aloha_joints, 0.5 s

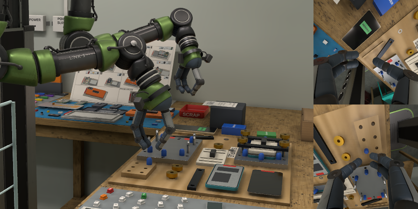R joints -40 -17 116 -30 -72 -129, 355 -56 71, 0 1 -100, -99 14 0, 17, tips 0 -17 146, 12 17 147, -12 17 147. L joints 36 -12 121 41 -100 108, 366 340 130, 0 0 -100, 68 -73 0, 28, tips 0 23 129, 12 -22 130, -12 -22 130. Torso joints 731. Base. Camera 669 -1224 411, -25 95 -20, 97 26 3
[0.629, -0.216, 2.120, 0.709, -1.748, 1.878, 0.22, 0.000, 0.023, 0.129, 0.012, -0.022, 0.130, -0.012, -0.022, 0.130, -0.704, -0.301, 2.020, -0.526, -1.258, -2.246, 0.14, 0.000, -0.017, 0.146, 0.012, 0.017, 0.147, -0.012, 0.017, 0.147, 0.731, 0.000, 0.000, 0.000]

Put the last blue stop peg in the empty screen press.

[0.628, -0.217, 2.120, 0.708, -1.748, 1.878, 0.23, 0.000, 0.023, 0.129, 0.012, -0.023, 0.131, -0.012, -0.023, 0.131, -0.681, -0.327, 2.026, -0.523, -1.229, -2.257, 0.14, 0.000, -0.018, 0.146, 0.012, 0.018, 0.147, -0.012, 0.018, 0.147, 0.731, 0.000, 0.000, 0.000]
